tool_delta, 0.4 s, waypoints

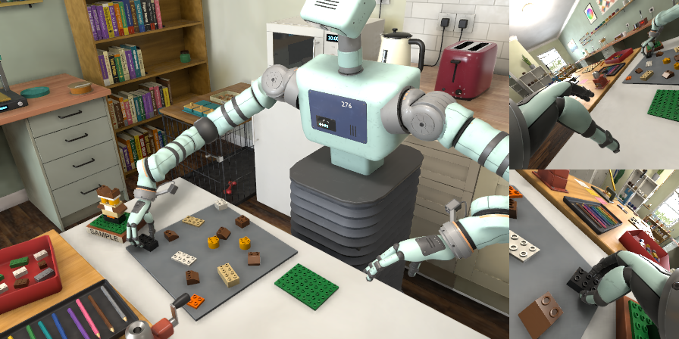R -344 711 913, 16 98 -12, -59 -1 -81, 28, tips 13 18 104, 18 58 105, 4 59 105. L 232 538 568, -35 91 20, 92 30 26, 81, tips 13 10 103, 18 -89 104, 3 -90 105. Base. Camera 739, -2 48 88, 100 5 0

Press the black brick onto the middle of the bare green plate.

R509499491500500500485t501511498i500492498m500495499 L500500500t500500500i500500500m500500500 B500500500
